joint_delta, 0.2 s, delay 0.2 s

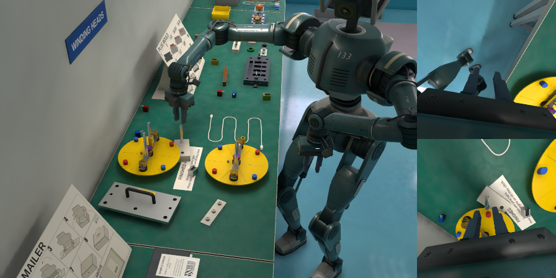R joints 88 49 -96 76 -89 82 10, 544 -330 146, 0 0 -100, -29 96 0, 25. L joints 97 46 -115 131 -100 72 -43, 324 161 118, 1 0 -100, 79 -61 0, 31. Torso joints 427. Base. Camera 1313 894 1135, -47 -64 -60, -80 60 0

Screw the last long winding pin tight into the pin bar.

R446486489480481441498500 L486366536382548499510501 T501 B500500500
